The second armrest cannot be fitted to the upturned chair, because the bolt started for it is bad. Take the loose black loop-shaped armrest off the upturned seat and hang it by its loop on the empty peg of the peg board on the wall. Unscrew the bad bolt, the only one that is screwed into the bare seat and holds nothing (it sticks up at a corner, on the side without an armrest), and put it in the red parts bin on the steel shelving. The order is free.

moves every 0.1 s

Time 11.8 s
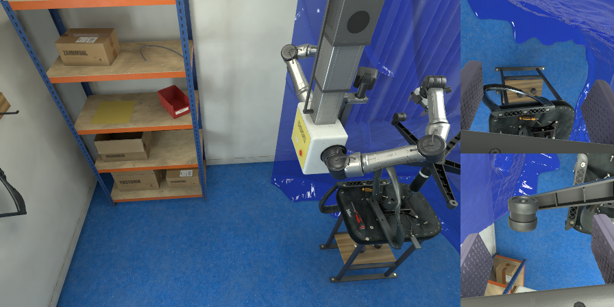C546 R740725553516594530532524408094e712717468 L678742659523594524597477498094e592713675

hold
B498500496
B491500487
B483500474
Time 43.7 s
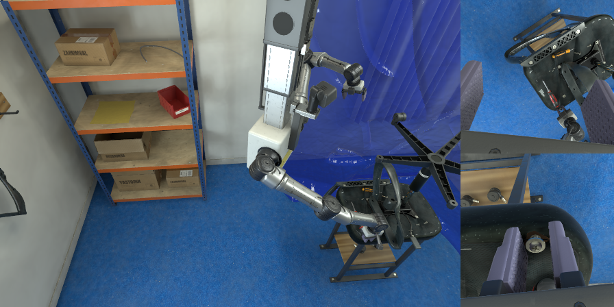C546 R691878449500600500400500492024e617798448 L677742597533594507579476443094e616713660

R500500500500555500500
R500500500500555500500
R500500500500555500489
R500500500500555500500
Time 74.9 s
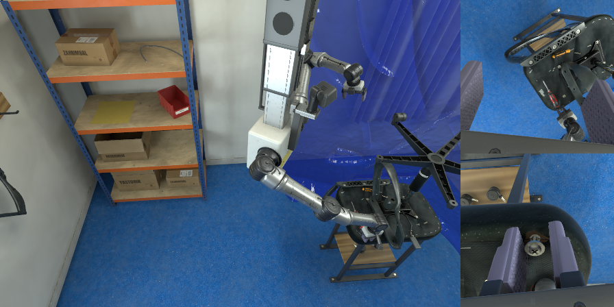C546 R691877449500600500400500490024e616799447 L677742597533594507579476443094e616713660

R500500501500555501500e502497503
R500500500500555500500
R501500499500555500489
R500500500500555500500
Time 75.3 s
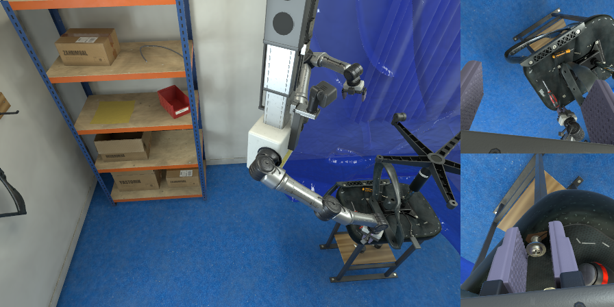C546 R691878448500600500426500567024e617798448 L677742597533594507579476443094e616713660

R500500501500547500500
R500500500500509500500
R500500501500468500500
R500500501500448500500
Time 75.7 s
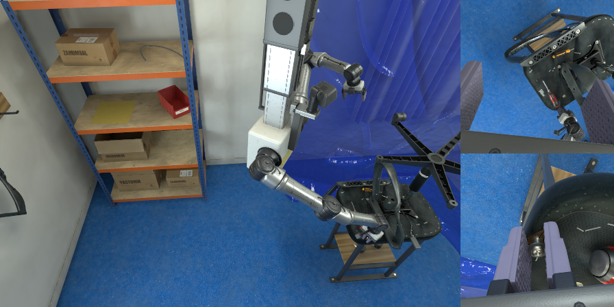C546 R691878448500600500437500578016e616798448 L677742597533594507579476443094e616713660

R500500501500445500496
R499500501500445500500
R499500501500445500500
R499500501500444500500
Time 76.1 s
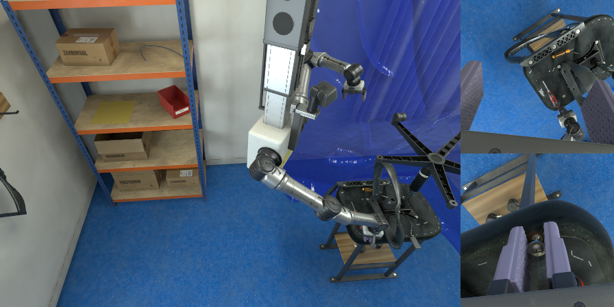C546 R692877449500600500400500506016e617798448 L677741597533594507579476443094e616713660

R499500500500445500500
R499501500500445500500
R499501499499445500507
R499500499499445500506
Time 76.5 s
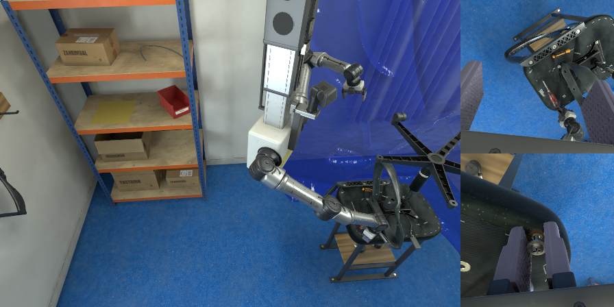C546 R691877449500600500422500438016e617798448 L677742597533594507579476443094e616713660

R499500499500445500500
R500500499500445500500
R500500500500445500500
R500500500500445500500
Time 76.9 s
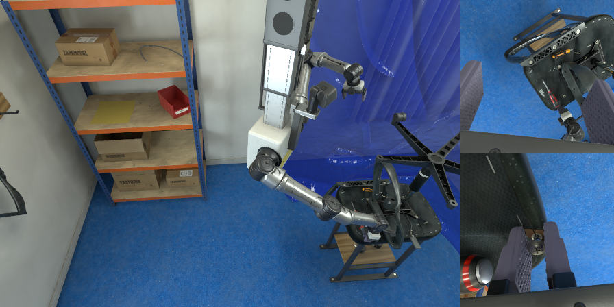C546 R691877449500600500504500400016e617798447 L677742597533594507579476443094e616713660

R500500500500445500500
R500500501500445500500
R500500501500445500500
R500500501500445500500
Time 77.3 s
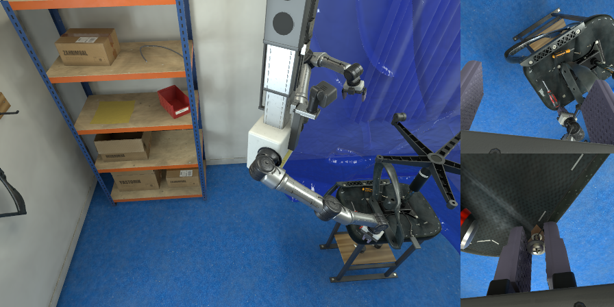C546 R691877448500600500576500435016e617797447 L677742597533594507579476443094e616713660

R500500501500445500500
R499500501500445500500
R499501501500445500500
R499501501500445501500
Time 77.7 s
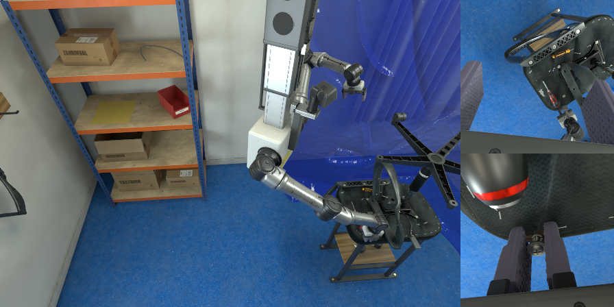C546 R692877449500600500600500503016e617797447 L677741597533594507579476443094e616713660

R499501500500445500500
R499501500500445500500
R499500500500445500510
R499500500500445500508
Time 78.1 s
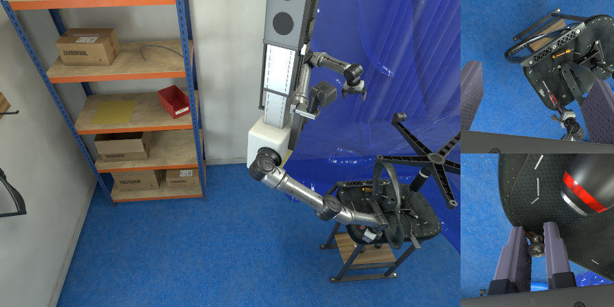C546 R691877449500600500557500582016e617797447 L677742597533594507579476443094e616713660

R500500499500449500500
R500500500500468500500
hold
R500500500500498500500
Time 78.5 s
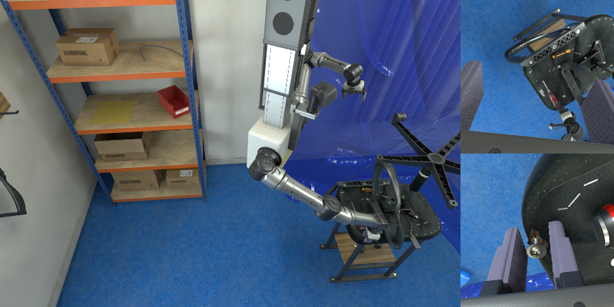C546 R691878449500600500511500599024e617797447 L677742597533594507579476443094e616713660

hold
hold
hold
R500500500500523500500
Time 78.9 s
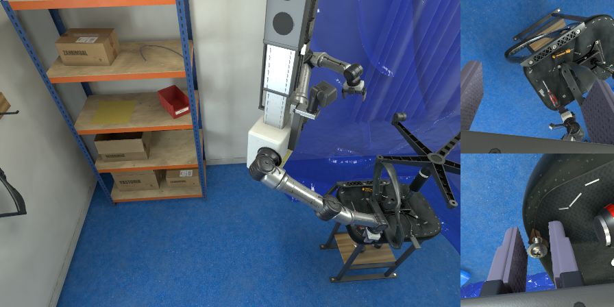C546 R691878449500600500511500599024e617797447 L677742597533594507579476443094e616713660

R500500500500547500500
R500500500500555500500
R500500500500555500500
R500500500500555500500
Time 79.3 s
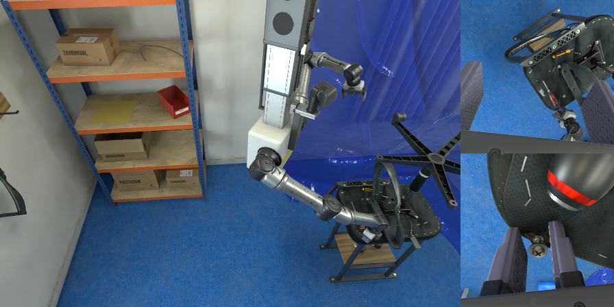C546 R691878449500600500583500556024e617797447 L677742597533594507579476443094e616713660

R500500500500555500500
R500500500500555500500
R500500500500555500500
R500500500500555500500
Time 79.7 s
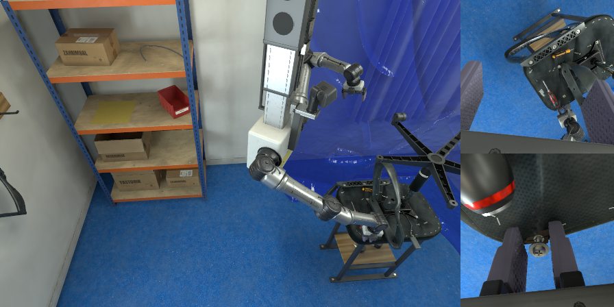C546 R691877449500600500597500476024e617797447 L677742597533594507579476443094e616713660

R500500500500555500500
R500500500500555500500
R500500500500555500500
R500500500500555500500
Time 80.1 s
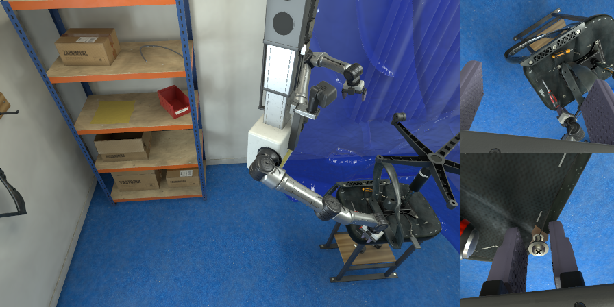C546 R691878449500600500548500412024e617798448 L677742597533594507579476443094e616713660

R500500500500555500500
R500500500500554500500
R500500500500555500500
R500500500500555500500
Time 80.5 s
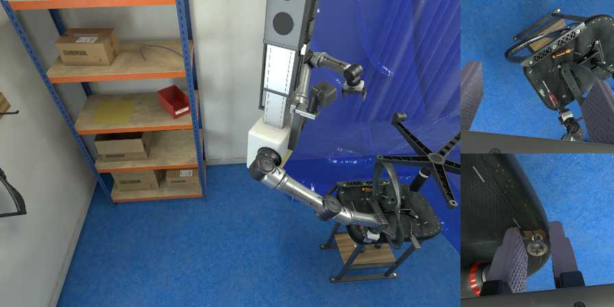C546 R691877449500600500478500403024e617798448 L677742597533594507579476443094e616713660

R500500500500555500500
R500500500500555500500
R499500500500555500500
R499500500500555500500
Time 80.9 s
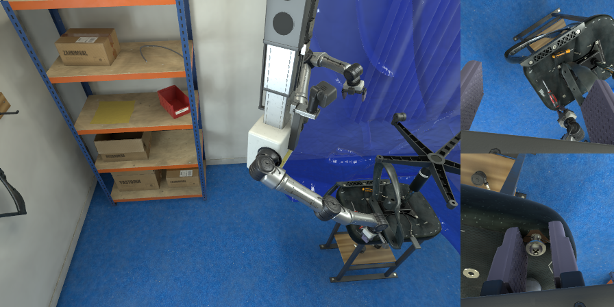C546 R691877449500600500408500460024e616798447 L677742597533594507579476443094e616713660

R500501500500555500500
R500501500500555500500
R500500500500555500500
R500499500500555500500
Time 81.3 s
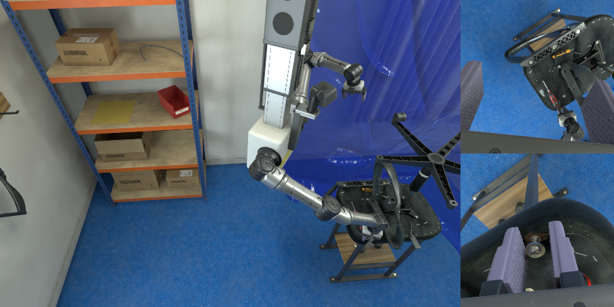C546 R691878449500600500409500541024e616798447 L677742597533594507579476443094e616713660

R500500500500555500489
R500500500500555500500
R500500500500547500500
R500500500500509500500
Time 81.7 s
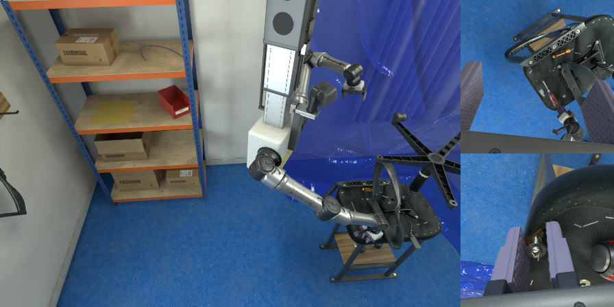C546 R691878449500600500457500590017e616799448 L677742597533594507579476443094e616713660

R500500500500468500500
R500500501500448500500
R500500501500444500500
R499500501500444500495
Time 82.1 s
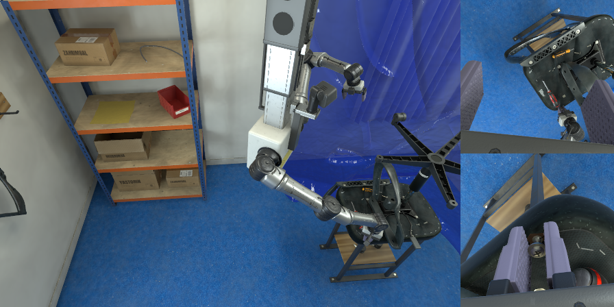C546 R691877448500600500407500537016e616798448 L677742597533594507579476443094e616713660

R499500501500444500500
R499501501500444501500
R499501501500445501500
R499501500500445500507
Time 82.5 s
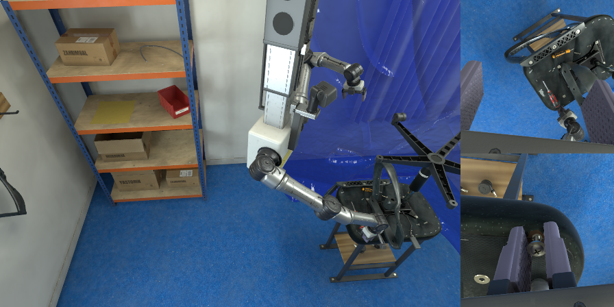C546 R691877449500600500410500455016e617798448 L677741597533594507579476443094e615713660

R499501500500445500506
R499500499500445500500
R499500500500445500500
R500500500500445500500
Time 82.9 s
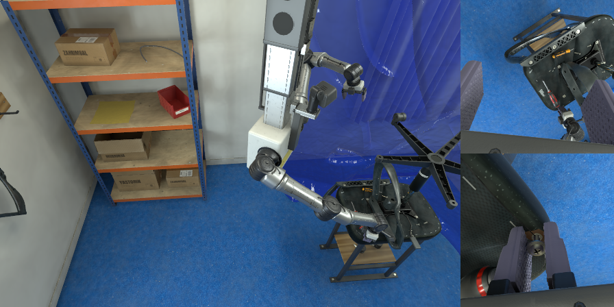C546 R691877449500600500473500404016e616798447 L677742597533594507579476443094e616713660

R500500500500445500500
R500500500500445500500
R500500500500445500500
R500500501500445500500
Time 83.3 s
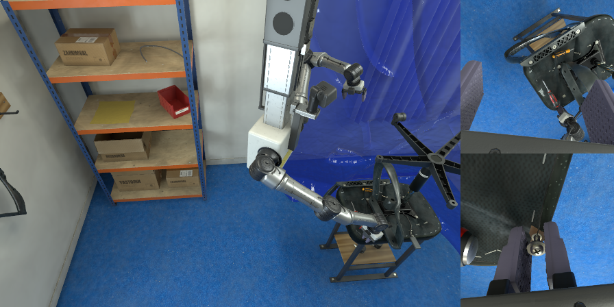C546 R691877449500600500553499415016e616798447 L677742597533594507579476443094e616713660

R500500501500445500500
R500500501500445501500
R499500501500445501500
R499501501500445500500
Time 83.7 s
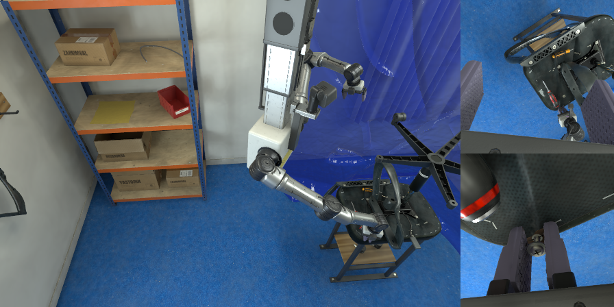C546 R691877449500600500596500472016e617798448 L677741597533594507579476443094e616713660

R499501501500445500500
R499501500500445500500
R499501500500445501500
R499500499500446500500
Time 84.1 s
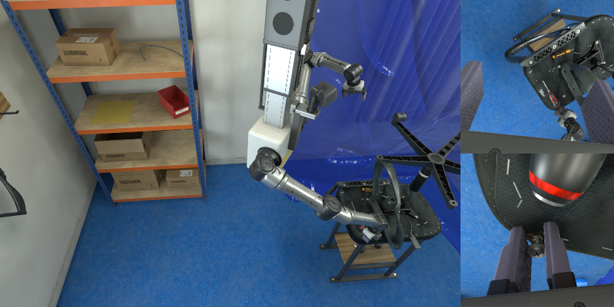C546 R691877449500600500579500561016e617798448 L677742597533594507579476443094e615713660

R499500500500445500510
R499500499500445500508
R500500499500449500500
R500500500500468500500
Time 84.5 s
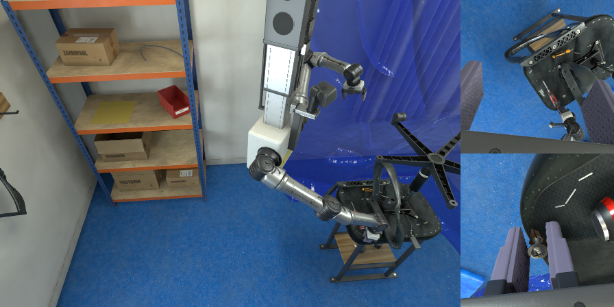C546 R691878449500600500516500599024e617797447 L677742597533594507579476443094e616713660

R500500500500488500500
hold
hold
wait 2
R500500500500523500500
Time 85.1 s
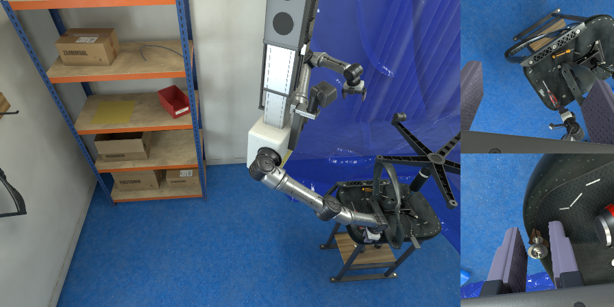C546 R691878449500600500511500599024e617797447 L677742597533594507579476443094e616713660

R500500500500547500500
R500500500500555500500
R500500500500554500500
R500500500500555500500
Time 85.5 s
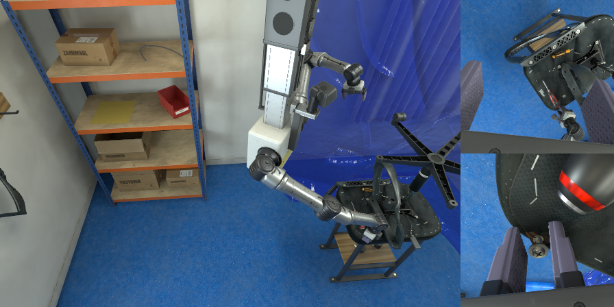C546 R691877449500600500569500572024e617797447 L677742597533594507579476443094e616713660

R500500500500555500500
R500500500500555500500
R500500500500555500500
R500500500500555500500
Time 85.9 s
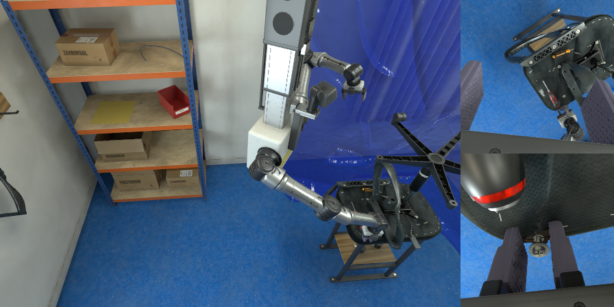C546 R691878449500600500599500487024e617798447 L677742597533594507579476443094e616713660

R500500500500555500500
R500500500500555500500
R500500500500555500500
R500500501500555500500
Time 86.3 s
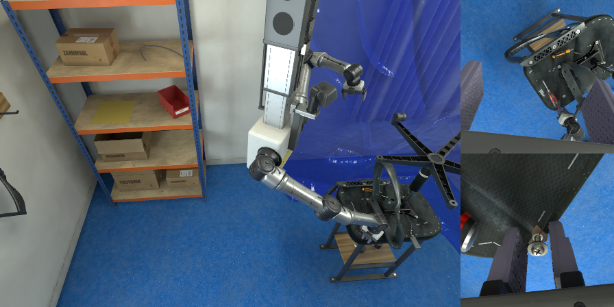C546 R691877449500600500557500418024e617798448 L677742597533594507579476443094e616713660

R500500501500555500500
R500500500500555500500
R500500500500555500500
R500500500500555500500
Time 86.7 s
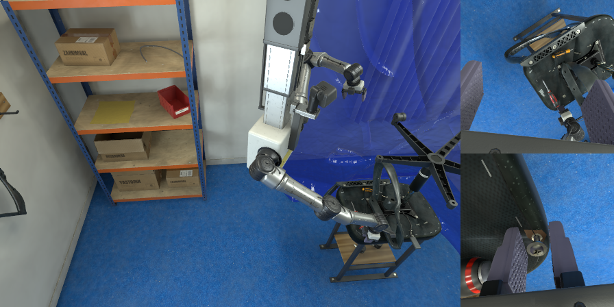C546 R691877449500600500488500401024e617798448 L677742597533594507579476443094e616713660

R500501500500555500500
R500500500500555500500
R500500500500555500500
R500500500500555500500
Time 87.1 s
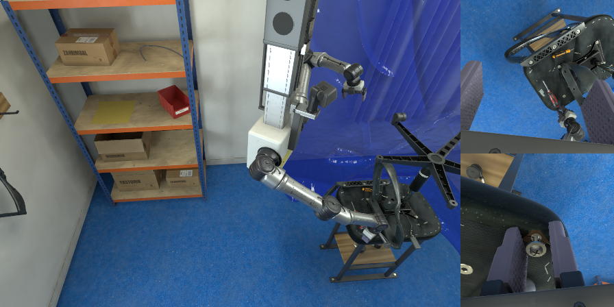C546 R691878449500600500413500451024e616798448 L677742597533594507579476443094e616713660

R499500500500555500500
R499500500500555500500
R500500500500555500500
R500500500500555500500
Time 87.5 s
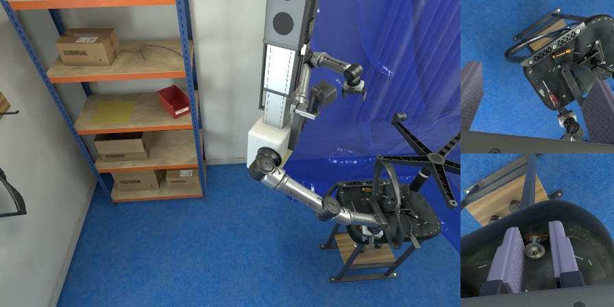C546 R691878449500600500405500531024e616799447 L677742597533594507579476443094e616713660

R500500500500555500489
R500500499500555500500
R500500500500547500500
R500500501500508500500
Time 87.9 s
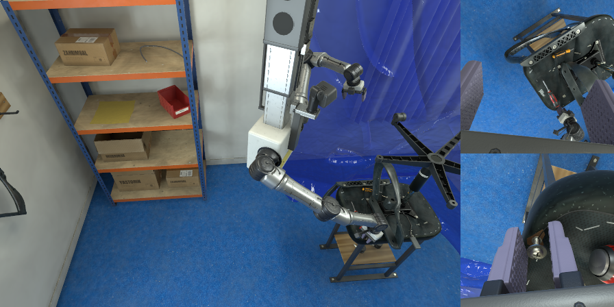C546 R691878449500600500455500589019e616799447 L677742597533594507579476443094e616713660

R500500500500467500500
R500500501500448500500
R500500501500445500500
R499500501500445500496
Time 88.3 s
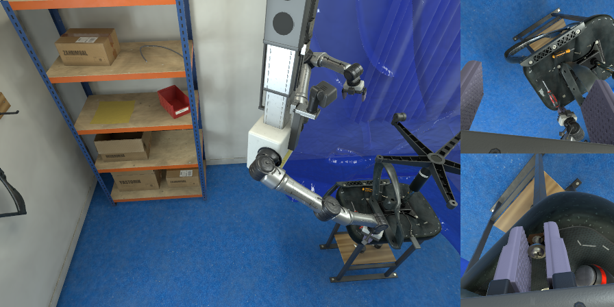C546 R691878448500600500411500546016e616799447 L677742597533594507579476443094e616713660

R499500501500445500500
R499500501500444500500
R498500501500444500500
R498500500499445500500
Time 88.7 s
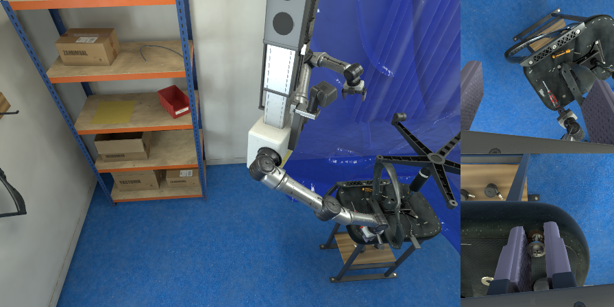C546 R691877449500600501407501465016e616798447 L677741597533594507579476443094e615713660

R499501499499445500500
R499501499500445501500
R500501499500446500500
R500500499500445500507
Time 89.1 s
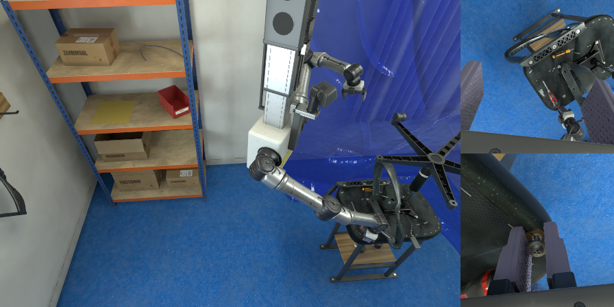C546 R691877449500600500463500407016e616798448 L677742597533594507579476443094e616713660

R500500500500445500506
R500500500500445500500
R500500500500445500500
R500500501500445500500
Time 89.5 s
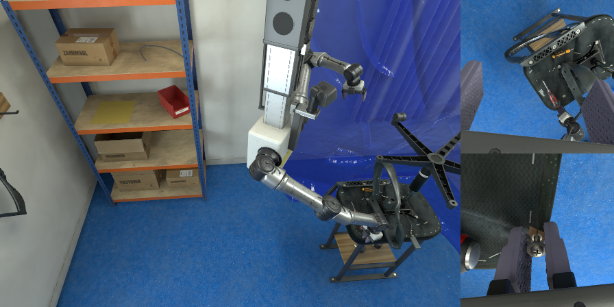C546 R691877449500600500544500410016e617798448 L677742597533594507579476443094e616713660

R500500501500445500500
R500500501500444500500
R499500501500445500500
R499500501500445500500
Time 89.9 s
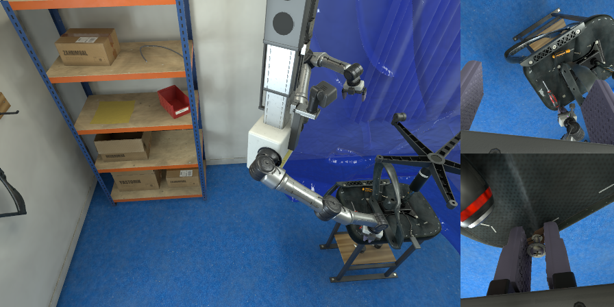C546 R691877449500600500596500472016e616798447 L677741597533594507579476443094e616713660

R499500500500445501500
R499501500500445501500
R499501500500445500500
R499501500500445500500
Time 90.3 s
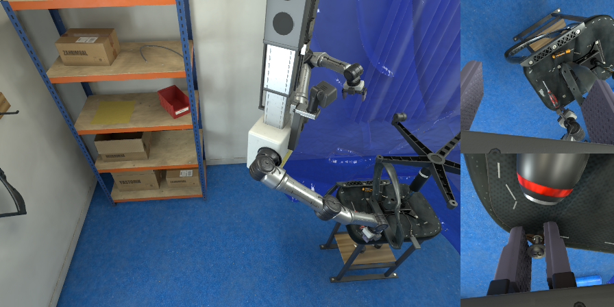C546 R691877449500600500585500552016e617798448 L677741597533594507579476443094e616713660

R499500499500445500510
R499500499500445500508
R500500499500449500500
R500500500500468500500
